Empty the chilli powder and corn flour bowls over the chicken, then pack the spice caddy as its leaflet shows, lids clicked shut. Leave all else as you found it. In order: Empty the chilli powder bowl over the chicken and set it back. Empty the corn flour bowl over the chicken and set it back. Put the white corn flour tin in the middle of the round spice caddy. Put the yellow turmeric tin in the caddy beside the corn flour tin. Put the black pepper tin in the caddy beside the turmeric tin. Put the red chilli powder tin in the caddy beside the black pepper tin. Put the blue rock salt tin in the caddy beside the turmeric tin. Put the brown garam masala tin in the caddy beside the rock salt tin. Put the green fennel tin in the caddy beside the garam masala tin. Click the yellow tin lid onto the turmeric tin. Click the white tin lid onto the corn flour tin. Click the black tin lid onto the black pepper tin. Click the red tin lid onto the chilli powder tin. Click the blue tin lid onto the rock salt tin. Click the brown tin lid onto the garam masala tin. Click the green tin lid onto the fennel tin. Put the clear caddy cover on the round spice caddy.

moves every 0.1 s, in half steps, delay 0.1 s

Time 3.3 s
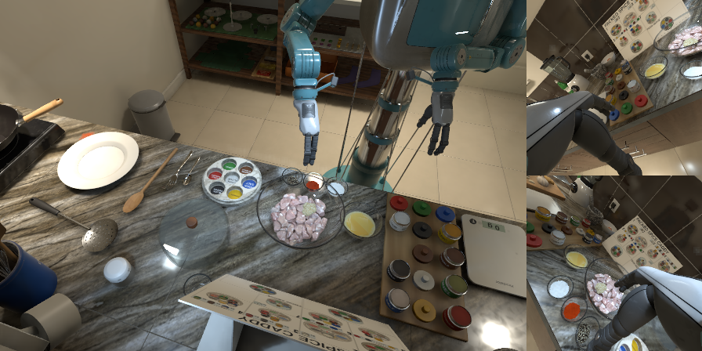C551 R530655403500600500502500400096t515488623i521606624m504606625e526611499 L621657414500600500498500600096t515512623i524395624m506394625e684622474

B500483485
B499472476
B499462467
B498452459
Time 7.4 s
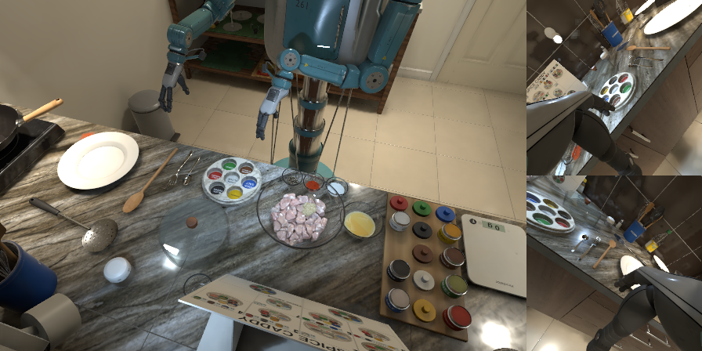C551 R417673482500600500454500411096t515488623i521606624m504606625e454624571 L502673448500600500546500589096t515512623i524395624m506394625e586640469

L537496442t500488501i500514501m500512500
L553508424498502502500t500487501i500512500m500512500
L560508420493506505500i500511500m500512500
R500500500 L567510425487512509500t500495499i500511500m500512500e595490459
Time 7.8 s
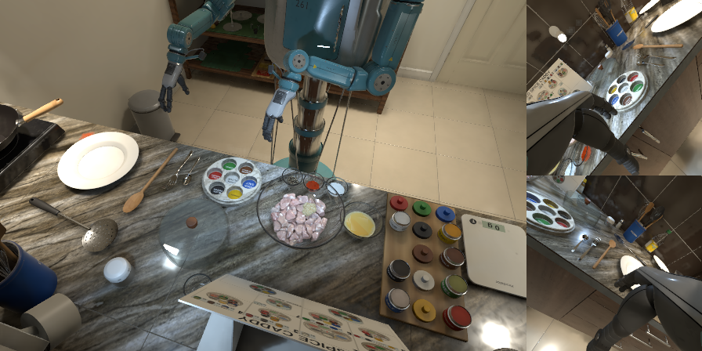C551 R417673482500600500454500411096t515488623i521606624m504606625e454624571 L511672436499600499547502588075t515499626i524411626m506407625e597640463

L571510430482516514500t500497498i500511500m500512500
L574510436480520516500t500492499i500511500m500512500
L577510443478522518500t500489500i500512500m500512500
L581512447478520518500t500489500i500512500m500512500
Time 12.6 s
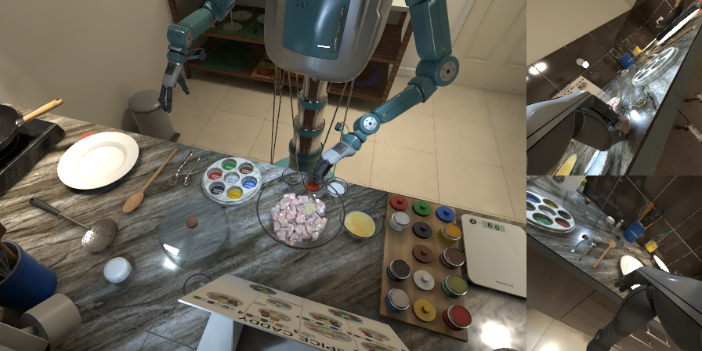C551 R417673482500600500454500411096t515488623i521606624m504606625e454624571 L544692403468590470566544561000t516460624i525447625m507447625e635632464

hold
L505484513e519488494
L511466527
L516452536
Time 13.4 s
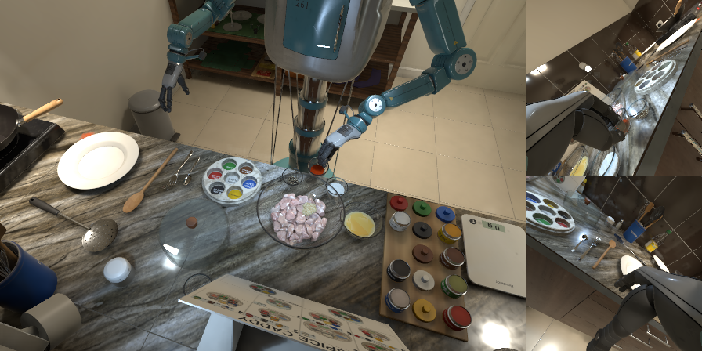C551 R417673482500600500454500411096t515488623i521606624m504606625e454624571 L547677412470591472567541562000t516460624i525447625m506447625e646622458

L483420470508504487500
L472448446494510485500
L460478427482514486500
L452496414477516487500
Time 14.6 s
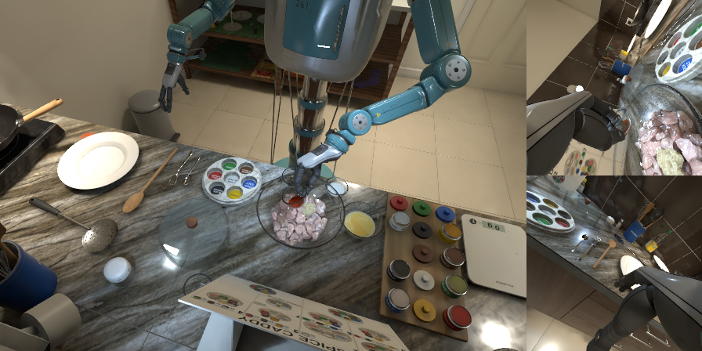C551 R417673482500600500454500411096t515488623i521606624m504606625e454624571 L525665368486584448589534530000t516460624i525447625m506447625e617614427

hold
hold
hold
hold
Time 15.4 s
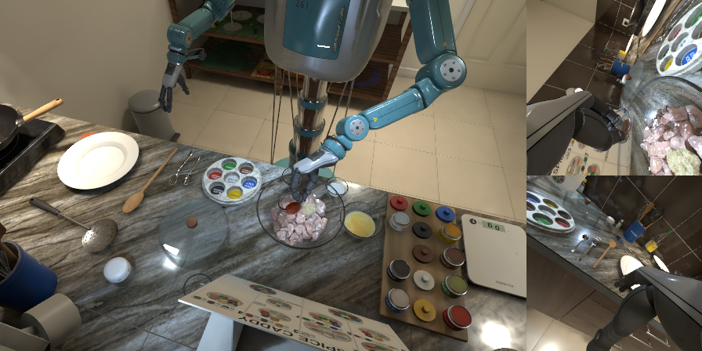C551 R417673482500600500454500411096t515488623i521606624m504606625e454624571 L524665365486583446590534528000t516460624i525447625m506447625e616614427

L500502502476516479500
L500504502475518477500
L502504502475518477500
L502502500475518477500
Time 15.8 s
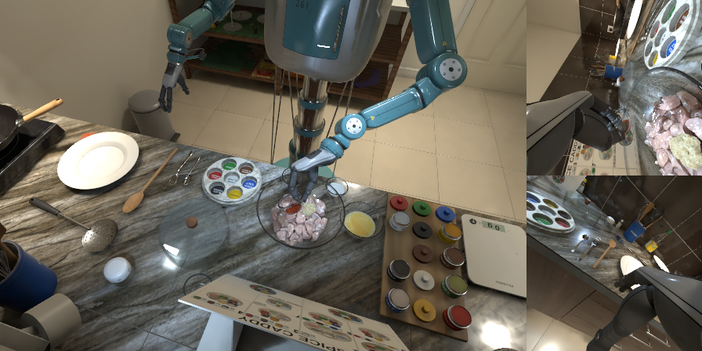C551 R417673482500600500454500411096t515488623i521606624m504606625e454624571 L524666365491574433597522511000t516460624i525447625m506447625e615612426

L502502500475518477500
L500504502475518477500
L500504502475518477500
L500502500475518477500
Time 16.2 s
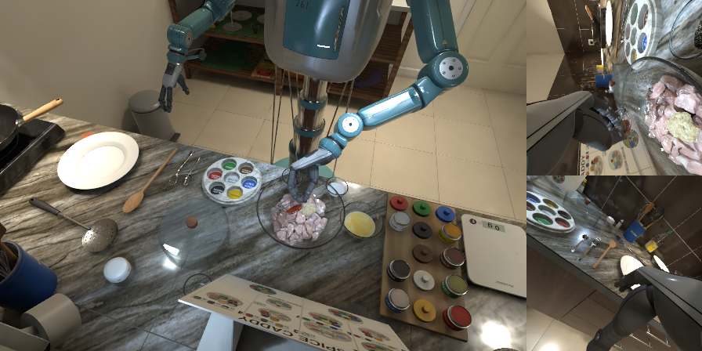C551 R417673482500600500454500411096t515488623i521606624m504606625e454624571 L524666365493562422600506496000t516460624i525447625m506447625e615611425

L502502500475518477500
L504504500475516477500
L502504500475516477500
L502502502475518477500
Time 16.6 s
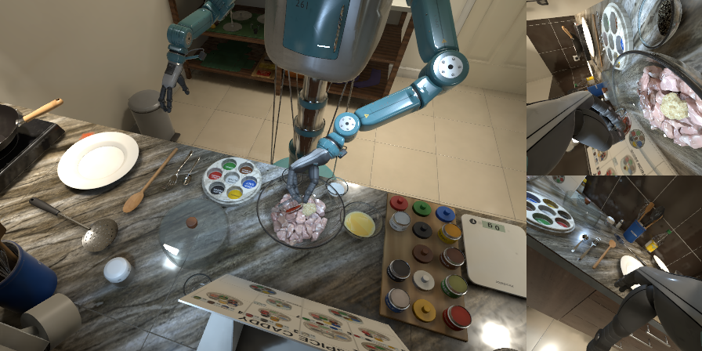C551 R417673482500600500454500411096t515488623i521606624m504606625e454624571 L525666365492547412598487484000t516460623i525447625m506447625e614610424

L502502500472516479500
L502502498470516482500
L502504500470516482500e500504502
L504502500470514482500
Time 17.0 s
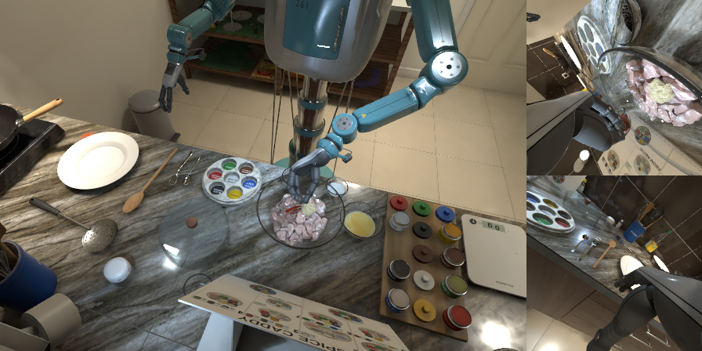C551 R417673482500600500454500411096t515488623i521606624m504606625e454624571 L525666364486529405592468477000t516460623i525447625m506447625e614610424

L504500500468514482500
L502500500468514482500
L502498500470514482500
L502498498470514482500
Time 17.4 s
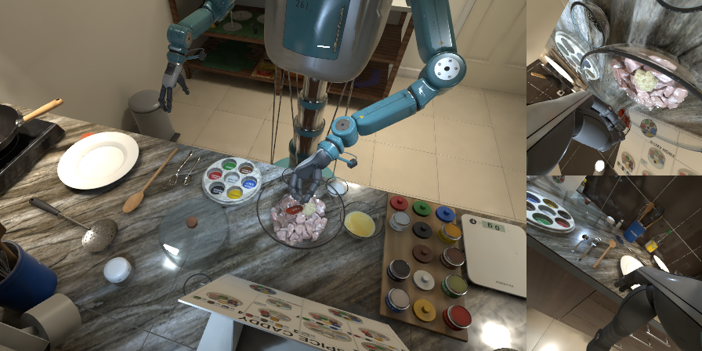C551 R417673482500600500454500411096t515488623i521606624m504606625e454624571 L525665364479510403584451477000t516460623i525447625m506447625e614611425

L504498498468514482500
L502498500468514482500
L502498500468512484500
L502498498465508486500
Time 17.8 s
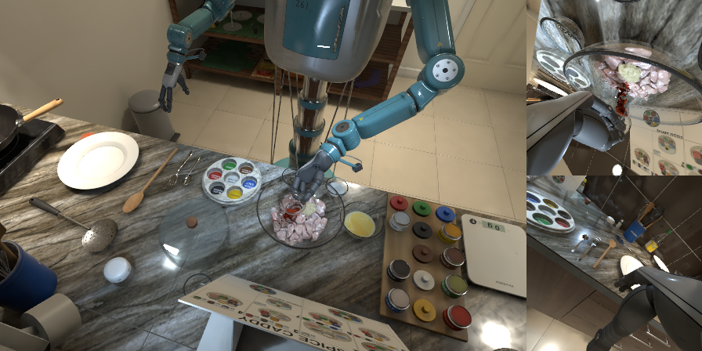C551 R417673482500600500454500411096t515488623i521606624m504606625e454624571 L525664364469491405574435482000t516460624i525447625m506447625e614613426

L502496498463508486500
L502496500463508486500
L502494498465506488500e490504503
L502494498465506488500
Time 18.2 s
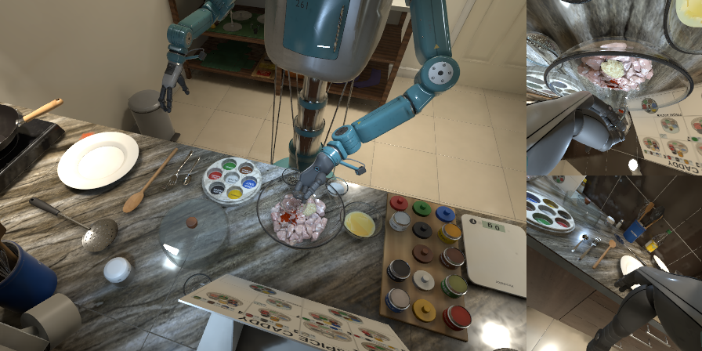C551 R417673482500600500454500411096t515488623i521606624m504606625e454624571 L525662364461471413566425496000t516460624i525447625m506447625e613615428

L500492498463508486500
L502494498465508486500
L502494496467506488500
L502494496473504491500t504469484i495516493
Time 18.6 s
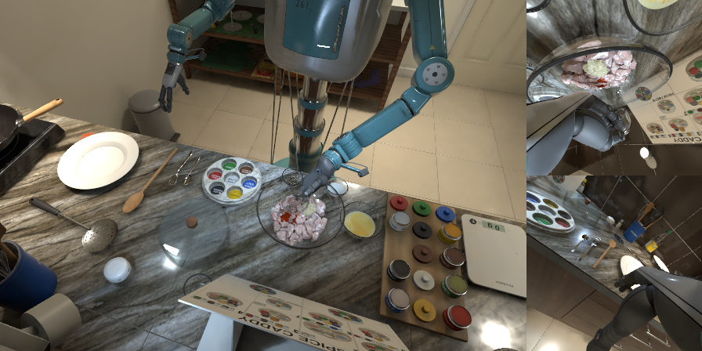C551 R417673482500600500454500411096t515488623i521606624m504606625e454624571 L526660364453454425559420513000t516460624i525447625m506447625e611616428

L500498500485502494500
L500500500
L500500500
L500498500500500500500t505467483i493512494
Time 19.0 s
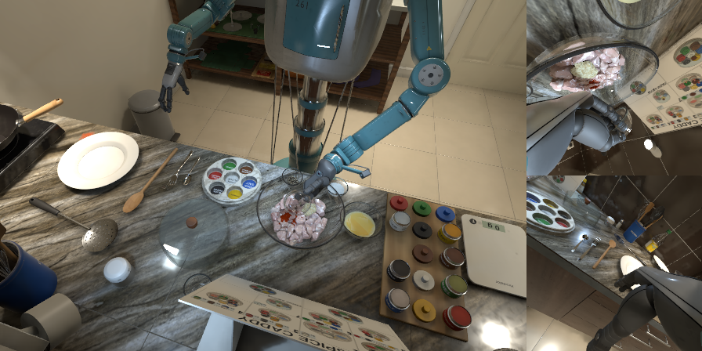C551 R417673482500600500454500411096t515488623i521606624m504606625e454624571 L525659364450448430556419520000t515462624i527450624m506447625e610617428

hold
hold
Li497515492
hold
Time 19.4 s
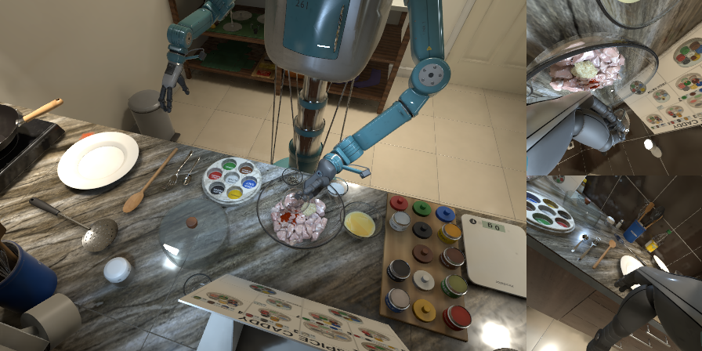C551 R417673482500600500454500411096t515488623i521606624m504606625e454624571 L525659364450449430556419520000t515461624i522447625m506448625e610617428

hold
L500504500511498505500
L500506502525496511500i493512494
L498506504533494512500
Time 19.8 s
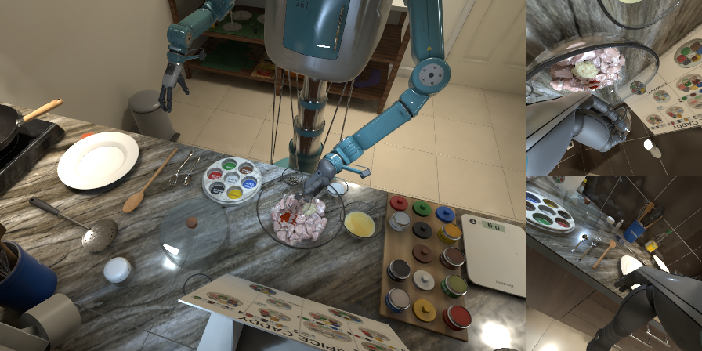C551 R417673482500600500454500411096t515488623i521606624m504606625e454624571 L525660364452451427558420516000t516462624i527450624m506447625e611616428

L498504502535492512500
L498506502535492514500i498515493m499515491
L498506502535494514500
L498506502535494514500
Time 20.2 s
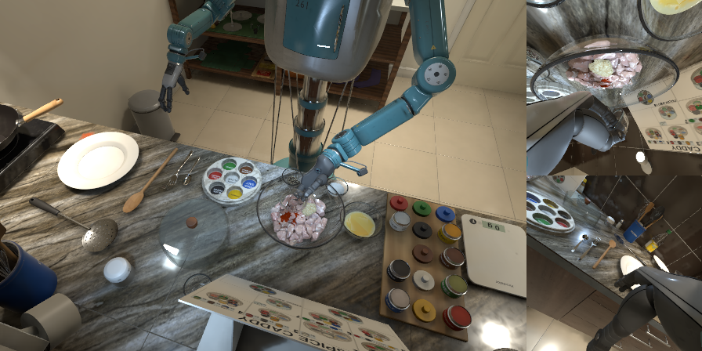C551 R417673482500600500454500411096t515488623i521606624m504606625e454624571 L525662364460467414565424499000t516461624i523447625m506448625e613616428

L498502502535492514500
L498502502537492514500
L498502502537494514500
L498502500533492514500
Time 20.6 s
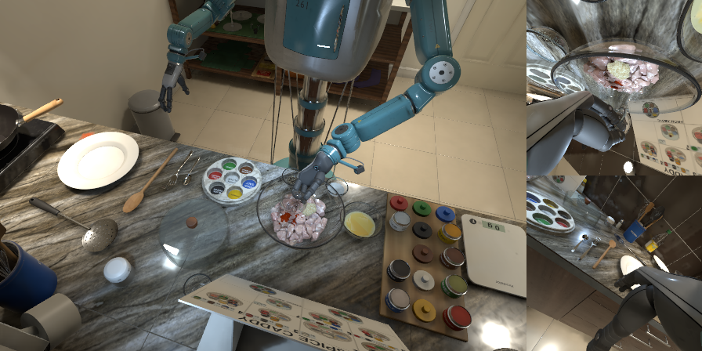C551 R417673482500600500454500411096t515488623i521606624m504606625e454624571 L525663364468487406573434484000t516461624i525448625m505447625e615614427

L498502502530488516500
L498502502532486518500
L498502502532486518500e497488490
L498500500530484518500
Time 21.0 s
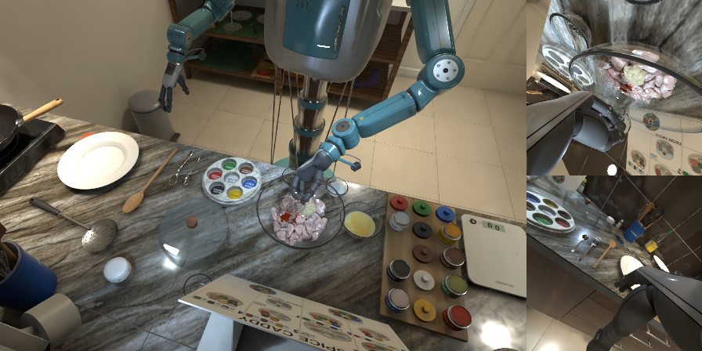C551 R417673482500600500454500411096t515488623i521606624m504606625e454624571 L525665364476506403582448477000t516461624i525448625m505447625e615612425

L498500500530484518500
L496500500530486518500
L498498500530486518500
L500498502530484518500
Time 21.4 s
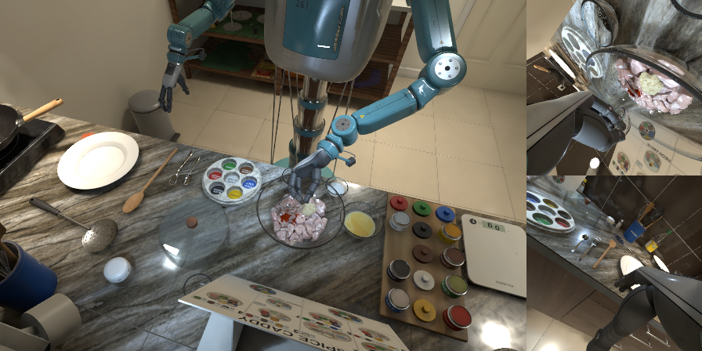C551 R417673482500600500454500411096t515488623i521606624m504606625e454624571 L525666364485525404590464476000t516461624i525448625m505447625e614610424

L502498504530484518500
L505498513530484520500
L507496523528482521500
L512496532526482521500
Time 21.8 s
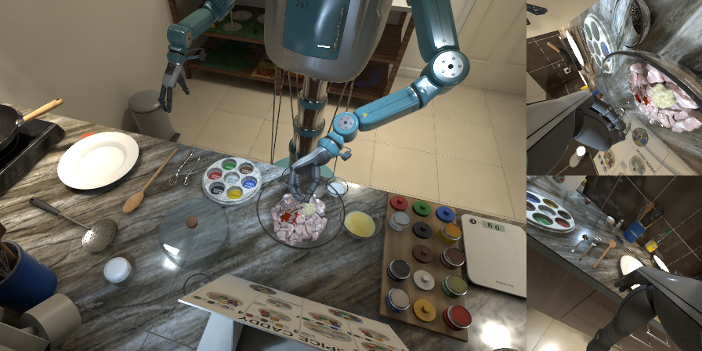C551 R417673482500600500454500411096t515488623i521606624m504606625e454624571 L526666367491544411597482482000t516461624i525448625m505447625e616610424

L516494536526482521500t503468483i494516492m499516490
L518492536526480519500
L516492536526480519500
L516494536526480521500
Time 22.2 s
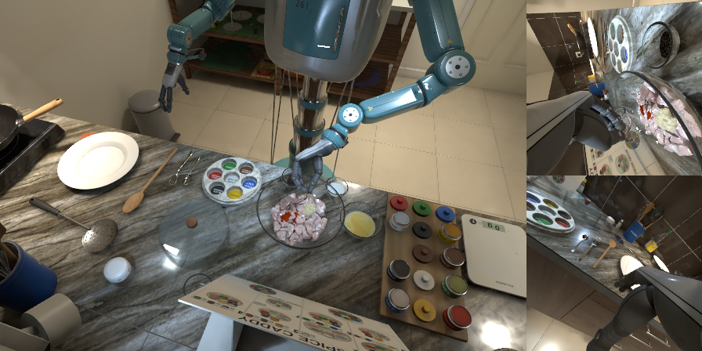C551 R417673482500600500454500411096t515488623i521606624m504606625e454624571 L529665375496560420600499494000t516461624i525448625m508447625e622611427

L516494538526480521500
L518494536526480519500e525502513
L516494536526480519500
L516494534526480521500
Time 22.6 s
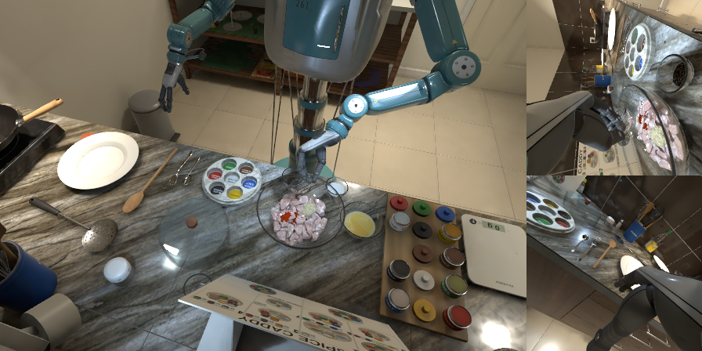C551 R417673482500600500454500411096t515488623i521606624m504606625e454624571 L533664383497573432599514510000t516461624i525448625m508447625e627612431

L518494536526482521500
L518494536526482521500
L518494536526480519500
L518494536526480519500
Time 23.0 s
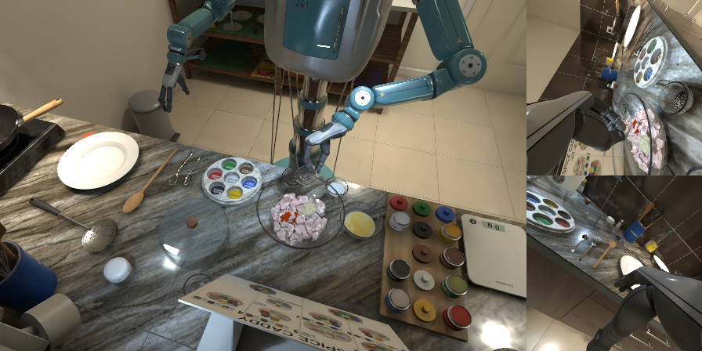C551 R417673482500600500454500411096t515488623i521606624m504606625e454624571 L536664391493584447593525527000t516461624i525448625m508447625e633614435

L518496534526480521500
L518496536526480521500
L518496536526480519500
L520496535526482519500
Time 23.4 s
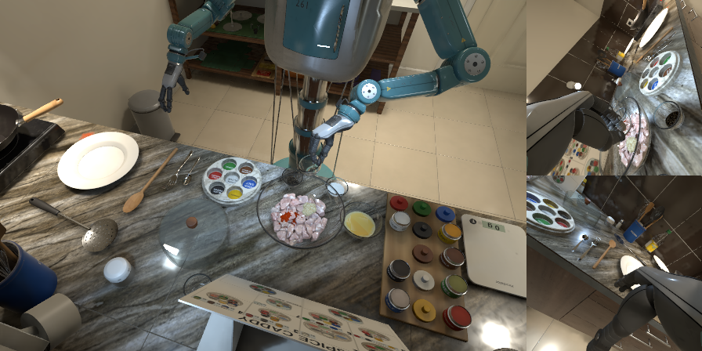C551 R417673482500600500454500411096t515488623i521606624m504606625e454624571 L540663399486592462583532546000t516461624i525448625m508447625e639615440

L520498535526482519500t504468483
L522504535522484517500e528498521
L524516535516486514500e527500525
L523542531507492513500
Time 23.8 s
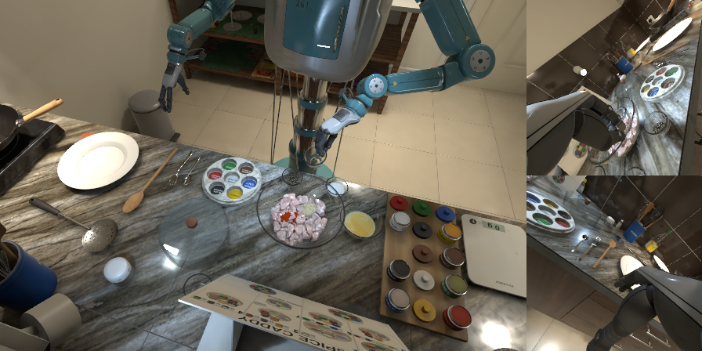C551 R417673482500600500454500411096t515488623i521606624m504606625e454624571 L544663407478595476572532561000t516461624i525448625m508447625e645615445

L522566523497498510500
L516580514491500511500
L507580505488500513500
L499570494491500509500
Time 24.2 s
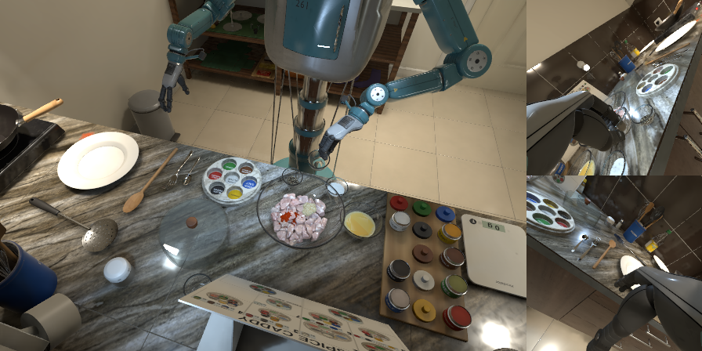C551 R417673482500600500454500411096t515488623i521606624m504606625e454624571 L547677411470592474568540562000t516461624i525448625m508447625e645623458

L492558481
L487546470
L488536468
L491528477
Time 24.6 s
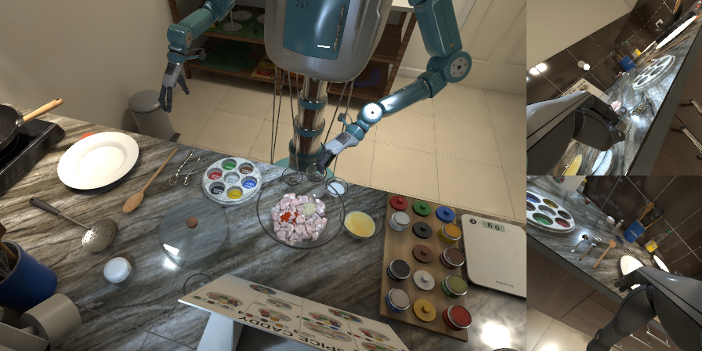C551 R417673482500600500454500411096t515488623i521606624m504606625e454624571 L546689407468590471566543561000t516461624i525448625m508447625e638629461

L494522485
L497512492
Lt505468483i495515493
hold
